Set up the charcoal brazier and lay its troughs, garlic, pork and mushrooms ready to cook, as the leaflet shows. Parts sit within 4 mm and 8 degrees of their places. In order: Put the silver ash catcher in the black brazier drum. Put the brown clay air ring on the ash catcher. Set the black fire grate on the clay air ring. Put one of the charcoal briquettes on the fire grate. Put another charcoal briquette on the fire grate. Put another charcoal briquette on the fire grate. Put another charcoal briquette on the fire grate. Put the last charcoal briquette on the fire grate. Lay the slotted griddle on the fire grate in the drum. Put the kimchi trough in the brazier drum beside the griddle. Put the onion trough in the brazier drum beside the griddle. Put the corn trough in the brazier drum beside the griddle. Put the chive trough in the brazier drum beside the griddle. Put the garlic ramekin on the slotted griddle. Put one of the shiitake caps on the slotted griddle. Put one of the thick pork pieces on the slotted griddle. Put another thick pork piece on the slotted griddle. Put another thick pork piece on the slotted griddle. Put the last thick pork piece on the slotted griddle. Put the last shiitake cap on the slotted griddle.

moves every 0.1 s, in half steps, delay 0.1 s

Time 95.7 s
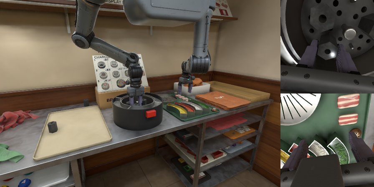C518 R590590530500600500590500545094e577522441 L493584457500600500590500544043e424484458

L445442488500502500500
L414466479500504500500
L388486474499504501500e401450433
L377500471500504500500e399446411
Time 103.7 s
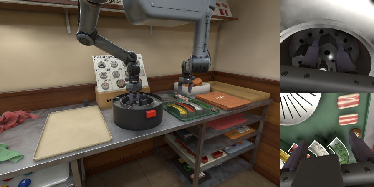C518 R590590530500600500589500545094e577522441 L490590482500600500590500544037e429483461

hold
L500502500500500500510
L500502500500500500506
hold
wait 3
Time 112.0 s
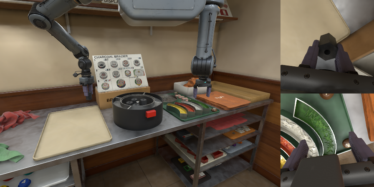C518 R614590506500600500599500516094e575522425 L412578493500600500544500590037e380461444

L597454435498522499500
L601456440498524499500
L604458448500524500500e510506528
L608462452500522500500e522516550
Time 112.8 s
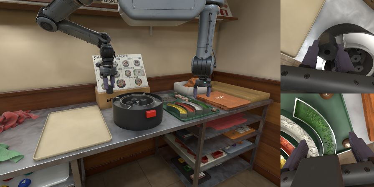C518 R614590506500600500599500516094e576522425 L458561470500600500572500569037e392468463

L622492478498520499500e633492648
L620502481498520499500e655486632
L617516484500520500500e658498600
L615532487500518500500e643524558
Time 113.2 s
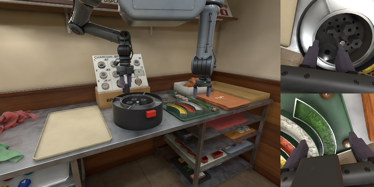C518 R614590506500600500599500516094e576522425 L485560465500600500583500556037e424467492

L601548492500514500500e614544523
L575560494498512499500
L549562496500510500500
L527556500501508498500e517544480
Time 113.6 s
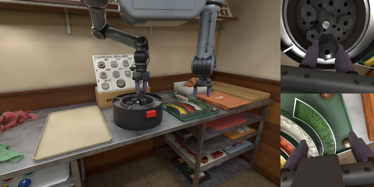C518 R614590506500600500599500516094e576522425 L504572464499600499588501547037e444477493

L513546500
L502532501500502500500
L500520500
L500508500
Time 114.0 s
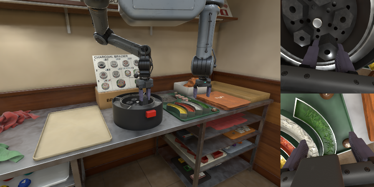C518 R614590506500600500599500516094e575522425 L507580464500600500590500545037e444482491

hold
hold
L500500500
L500504500
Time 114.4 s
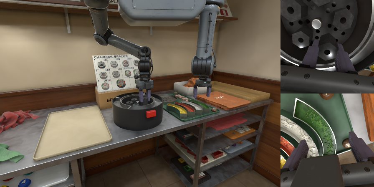C518 R614590506500600500599500516094e575522425 L507581464500600500590500544037e444482490

L503510499
L503518499
L503524499
L500526500501502498500
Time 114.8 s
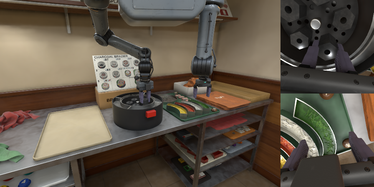C518 R614590506500600500599500516094e575522425 L507584464500600500590500544037e445484490

L500528500
L498522499500500500500
L500510500
hold
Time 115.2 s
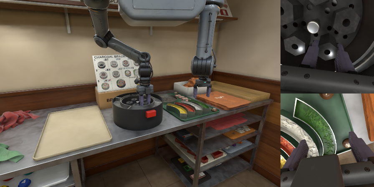C518 R614590506500600500599500516094e575522425 L508589464500600500590500544037e445486488

hold
L499500502500500500510
L500500500500500500506
L500500500
hold
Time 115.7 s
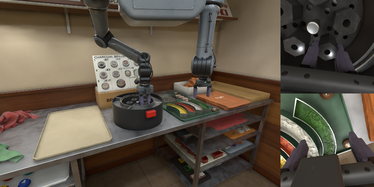C518 R614590506500600500599500516094e575522425 L507589464500600500590500544037e445486488

hold
hold
hold
hold
R485500512495494493474 L498462499
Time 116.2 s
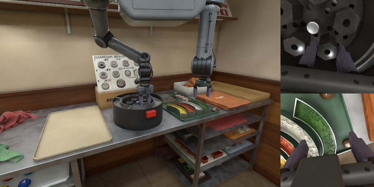C518 R614590506500600500599500516094e575522425 L507589464500600500590500544043e445486488

R470502523488488485500 L492424498
R466504527487480482500 L463412494
R464504526489470483500 L431416485e439448513
R457504532490458484500 L404434477e416448501
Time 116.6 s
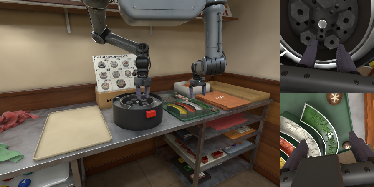C518 R607591512514599492594489532082e592522427 L500572462501600500590499544043e436477491

R453502539493450483500 L389454474
R451500542497442485500 L382470471
R449502541498438486500 L381480470
R450502544501432485500 L381488468
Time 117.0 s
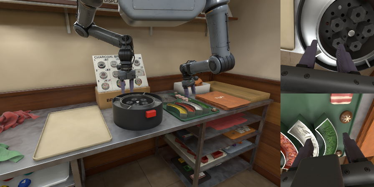C518 R596591521529596499570480568068e605520437 L475564456500600500590500544043e409468482

R449500546503428486500 L381492470e365448383
R449500546502426488500 L383496469e372438360
R447500545502424488500 L384498472
R447502545501424485500 L386496472
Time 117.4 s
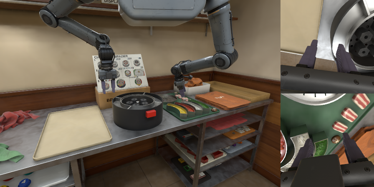C518 R586592530535592516527473593068e613516446 L452563450500600500590500544043e387459461

R447502545499424484500 L389496472
R446500544497424485500 L398498474
R448502540493426487500 L413498477
R448502539490430488500 L428498483
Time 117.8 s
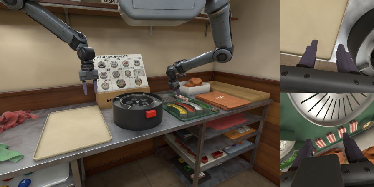C518 R573592541530588537461476589068e619507466 L426562444500600500590500544043e373445414

R449502534487434491500 L442498486e505478430
R453504530480438494500 L458498490e503480463
R458504525477442497500 L474500493e505488482
R462504521472450501500 L488500498
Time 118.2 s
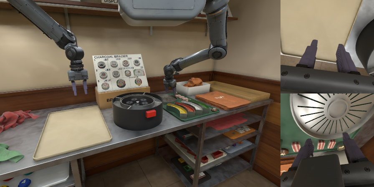C518 R563593547517592536422490562068e614505476 L416562441500600500590500544043e374441403

R465504516467456503500
R469504511462466508500
R473504509460474511500
R479502505465484511500
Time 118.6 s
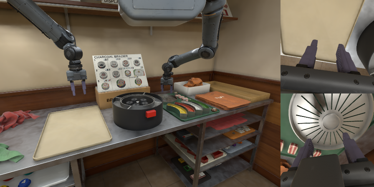C518 R556594550504599512408499539068e601504485 L416562441500600500590500544043e374441403

R483500502475494509500
R488502501487498504500
R492504503
hold
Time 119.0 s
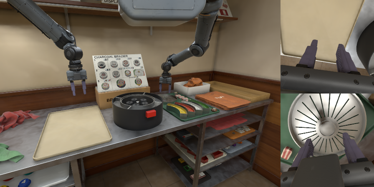C518 R553594551500600500407500536068e594501491 L416562441500600500590500544043e374441403

R499500502500502500500
hold
hold
hold
Re504488513
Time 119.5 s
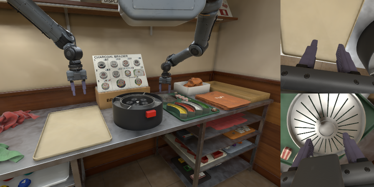C518 R553594551500600500407500537068e593501491 L416562441500600500590500544043e374441403

Re508476524
R501498503e507472526
Re505472525
Re505474525
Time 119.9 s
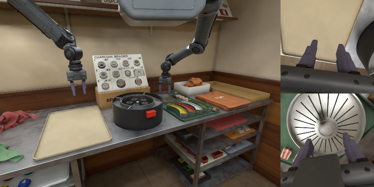C518 R553594551500600500407500537068e595497495 L416562441500600500590500544043e374441403

Re503474524
Re501472523
Re499470524
Re499472524
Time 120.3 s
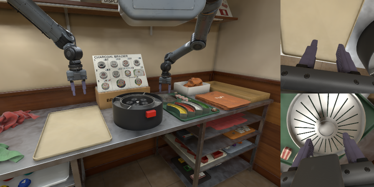C518 R553594551500600500407500537068e595491501 L416562441500600500590500544043e374441403

Re498472521
Re496472521
Re493470521
Re492470520
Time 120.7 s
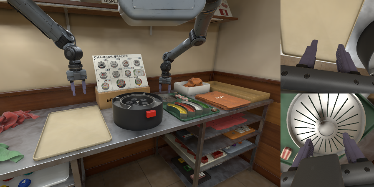C518 R553594551500600500407500537068e595485505 L416562441500600500590500544043e374441403

Re490474520
hold
hold
hold
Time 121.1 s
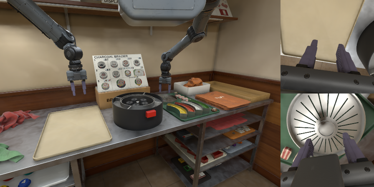C518 R553594551500600500407500537068e593480509 L416562441500600500590500544043e374441403

hold
R501542498
R503582495
R500580491
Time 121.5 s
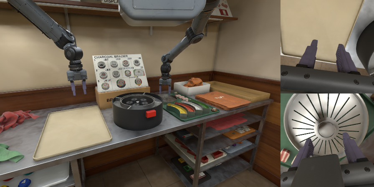C518 R553601551500600500407500537068e591482508 L416562441500600500590500544043e374441403

R501556498
R501528503
hold
hold
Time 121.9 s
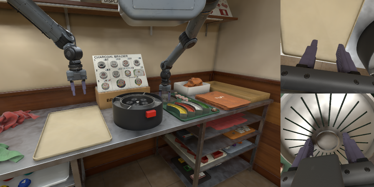C518 R553611550500600500407500537068e579489504 L416562441500600500590500544043e374441403

R502500501500500500460
R500500500500500500460
R500500500500500500460
hold
hold
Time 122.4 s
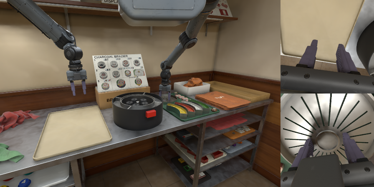C518 R553611550500600500407500537068e580489504 L416562441500600500590500544043e374441403

R498500499500500500460
R501500498500500500490
R501500498500500500490
R501500498500500500490
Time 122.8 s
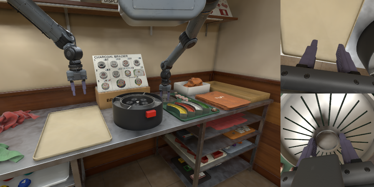C518 R553611550500600500407500537054e580489504 L416562441500600500590500544043e374441403

hold
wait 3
R500462496
R500420491
R504392488
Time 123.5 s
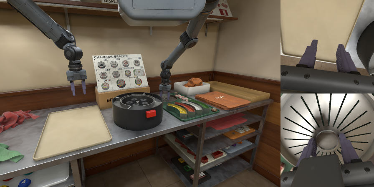C518 R553606549500600500407500537054e590485506 L416562441500600500590500544043e374441403

R499384472
R492392446499498502500
R485406425
R471434404498498499500
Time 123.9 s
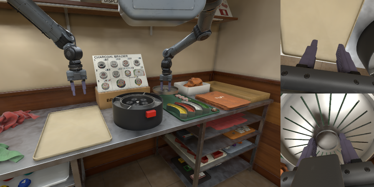C518 R553585542500600501407499536054e605476508 L416562441500600500590500544043e374441403

R456456394
R441476393
R433490395e467520503
R424498400499498502500e448526505
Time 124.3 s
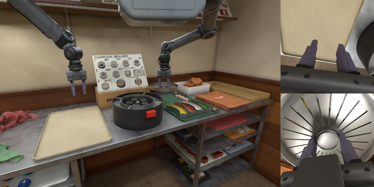C518 R544575520500600500407500536054e610476506 L416562441500600500590500544043e374441403

R420498402e436532503
R415498407e416520510
R412500409500498500500e396504518
R411498416e383494516
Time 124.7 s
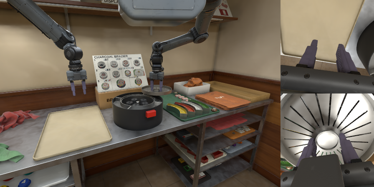C518 R527575498500600500406500535054e595481508 L416562441500600500590500544043e374441403

R412498418e385498506
R420498429e391492498
R428498438e404496489
R442498452500498500500e427502485
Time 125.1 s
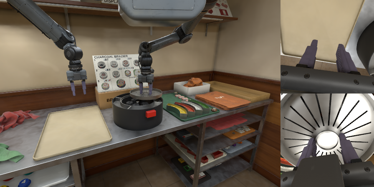C518 R506575478500600500406500535054e565481508 L416562441500600500590500544043e374441403

R455498461e442500486
R468498475e456490493
R479498484e470486498
R490500493e485492499
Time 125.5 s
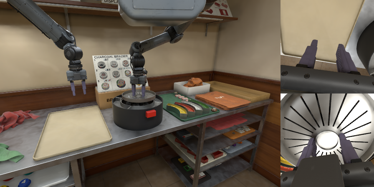C518 R497576471500600500406500534054e556480506 L416562441500600500590500544043e374441403

R498502499e496498500
hold
hold
hold
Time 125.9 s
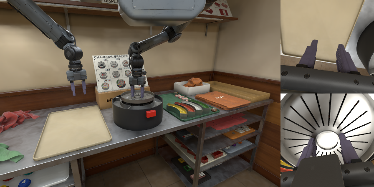C518 R496576470500600500406500534054e554479506 L416562441500600500590500544043e374441403

R498504499
R499512497
R499520497
R501522498502500501500
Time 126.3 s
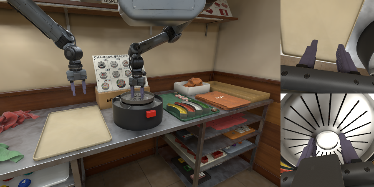C518 R496579470500600500406500534054e554481505 L416562441500600500590500544043e374441403

R500512500
R500502500
hold
hold
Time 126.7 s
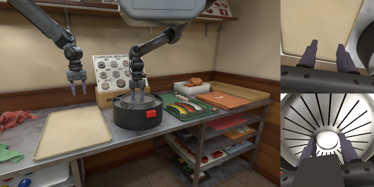C518 R496581470500600501406499534054e554482504 L416562441500600500590500544043e374441403

R500502500500500500510
R500502500500500500509
hold
hold
hold
R500500500
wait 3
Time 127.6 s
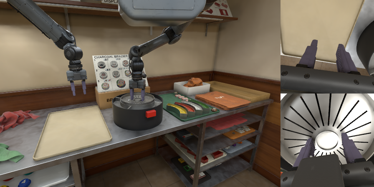C518 R496581470500600501406499534063e554482504 L416562441500600500590500544043e374441403

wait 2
R513470505500496500500
R531442509500490500460
R565446518500484500460
R595464525498480499460
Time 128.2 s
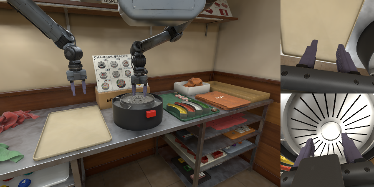C518 R503572472499600501404499527059e561477509 L416562441500600500590500544043e374441403

R613486529499476497460
R615504530501472498472e605470523
R614514528500470500500e610470514
R613520529498470499500e615474503
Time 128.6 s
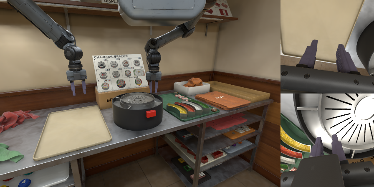C518 R528572478500600501400500507023e584470515 L416562441500600500590500544043e374441403

R613526529498470499500e616478493
R611528528500468500500e628490474
R611530528500468500500e640504451
R611532526500470500500e631498442
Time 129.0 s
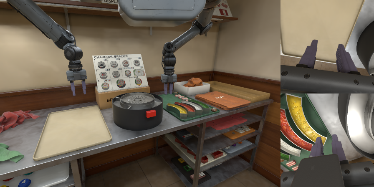C518 R550577484500600500401500486018e604467512 L416562441500600500590500544043e374441403

R607532528500474500500e614494437
R601532527500476500500e600496433
R592532523500480500500e580496438
R578530518500484500500
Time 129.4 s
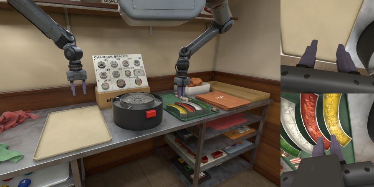C518 R576585490500600500406500466017e634467495 L416562441500600500590500544043e374441403

R559526517500488500500
R543524513500492500500
R528520508502494501500
R514516503
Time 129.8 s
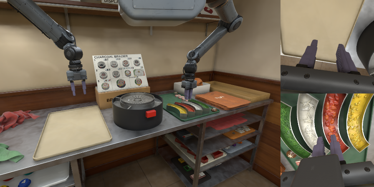C518 R586590493500600500409500459017e639466491 L416562441500600500590500544043e374441403

R506508501
hold
hold
hold
R500536500e491528495
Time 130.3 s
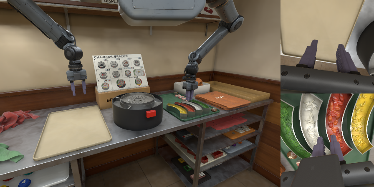C518 R587592493500600500409500459017e639466490 L416562441500600500590500544043e374441403

R501570498498498499500e480548494
R500566496
R499544502
R502522501502500501500
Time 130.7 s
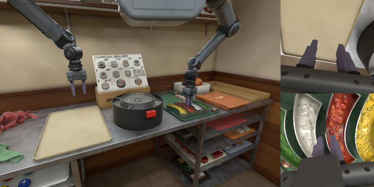C518 R587604493500600499409500458017e634475490 L416562441500600500590500544043e374441403

hold
hold
R499500502500500500483
hold
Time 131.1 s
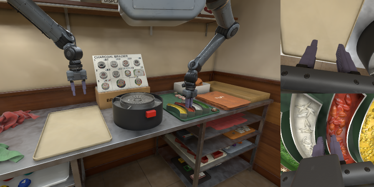C518 R587605493500600500409500458017e634476490 L416562441500600500590500544043e374441403

hold
hold
hold
hold
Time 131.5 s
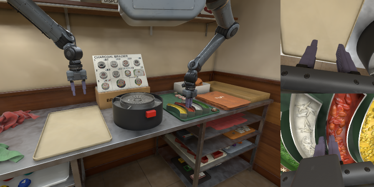C518 R587605493500600500409500458003e634476490 L416562441500600500590500544043e374441403

hold
hold
R498460499
R494420499
R484394501
